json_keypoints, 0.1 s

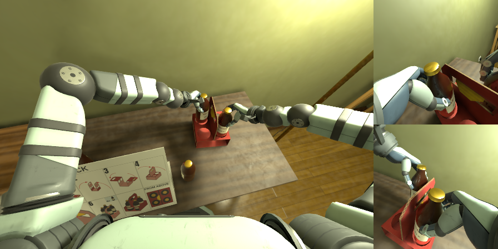R 501 -174 195, -3 53 -85, 100 8 2, 54, tips 13 5 105, 18 72 105, 3 71 106, -11 66 102. L 573 -73 193, -7 -54 -84, -99 12 0, 55, tips 13 -11 105, 17 -79 107, 3 -77 106, -10 -73 102. Base. Head 0 57. Camera 127 -2 734, 54 0 -84, 0 -100 0
{"right": {"points": [505.1, -237.5, 296.9, 464.5, -177.2, 194.5, 538.4, -171.1, 195.7], "thumb": [13.0, 4.5, 104.6], "index": [17.8, 71.7, 105.5], "middle": [3.5, 70.8, 105.5], "ring": [-10.6, 66.1, 102.4]}, "left": {"points": [581.0, -7.7, 293.9, 535.9, -68.5, 193.6, 610.2, -77.3, 193.4], "thumb": [12.5, -10.6, 104.7], "index": [17.2, -78.7, 106.7], "middle": [3.0, -77.3, 105.5], "ring": [-10.3, -73.1, 102.0]}, "base": [0.0, 0.0, 0.000], "head": [-0.001, 0.999]}

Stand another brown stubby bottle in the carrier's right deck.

{"right": {"points": [503.6, -237.6, 293.9, 471.0, -176.6, 191.4, 530.4, -171.6, 192.8], "thumb": [15.7, 28.5, 101.6], "index": [16.8, 56.7, 103.3], "middle": [3.3, 61.1, 103.3], "ring": [-10.6, 65.9, 102.3]}, "left": {"points": [580.0, -7.8, 291.1, 542.6, -69.4, 190.6, 602.2, -76.4, 190.6], "thumb": [14.8, -33.7, 100.5], "index": [17.3, -70.7, 107.6], "middle": [3.2, -64.7, 104.2], "ring": [-10.3, -72.6, 102.0]}, "base": [0.0, -0.1, 0.000]}
